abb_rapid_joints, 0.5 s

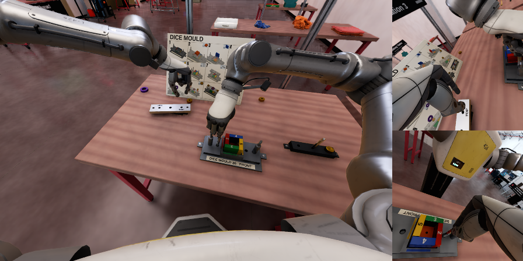R joints 75 63 -57 129 130 -77 -59, 415 -123 99, 0 0 -100, -75 66 0, 0, tips 17 43 134, 18 55 136, 7 47 73, -11 45 65. L joints 109 54 -97 114 100 -35 16, 605 1 152, 0 0 -100, -40 91 0, 11, tips 15 -31 135, 16 -70 136, 7 -47 80, -11 -43 71. Torso joints 630. Base. Camera 133 -9 464, 64 -7 -77, -10 -99 0
T_ROB_R: MoveAbsJ [75.3,63.2,-57.0,129.1,129.8,-76.6,-58.6], vmax, fine, tool0;
T_ROB_R: g_MoveTo 0.0;
T_ROB_R: Set_thumb [17.4,43.4,134.0];
T_ROB_R: Set_index [17.9,55.2,135.6];
T_ROB_R: Set_middle [6.7,47.0,73.1];
T_ROB_R: Set_ring [-10.7,44.6,64.8];
T_ROB_L: MoveAbsJ [108.8,53.7,-96.7,114.1,99.7,-35.2,15.9], vmax, fine, tool0;
T_ROB_L: g_MoveTo 11.0;
T_ROB_L: Set_thumb [15.3,-31.3,134.6];
T_ROB_L: Set_index [16.2,-70.3,135.9];
T_ROB_L: Set_middle [6.8,-46.6,79.8];
T_ROB_L: Set_ring [-10.5,-43.4,71.3];
Set_torso [629.8];
Set_base [0.0,0.0,0.0];

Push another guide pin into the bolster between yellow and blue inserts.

T_ROB_R: MoveAbsJ [73.4,74.1,-52.4,130.0,137.4,-81.8,-65.7], vmax, fine, tool0;
T_ROB_R: g_MoveTo 11.0;
T_ROB_R: Set_thumb [15.1,30.8,133.9];
T_ROB_R: Set_index [16.0,70.1,135.5];
T_ROB_R: Set_middle [6.7,47.0,80.3];
T_ROB_R: Set_ring [-10.6,43.6,70.9];
T_ROB_L: MoveAbsJ [108.7,53.6,-96.9,114.3,99.1,-34.9,16.3], vmax, fine, tool0;
T_ROB_L: g_MoveTo 10.5;
T_ROB_L: Set_thumb [14.7,-31.5,134.6];
T_ROB_L: Set_index [16.0,-69.9,135.8];
T_ROB_L: Set_middle [6.7,-46.3,79.7];
T_ROB_L: Set_ring [-10.5,-43.4,71.1];
Set_torso [633.0];
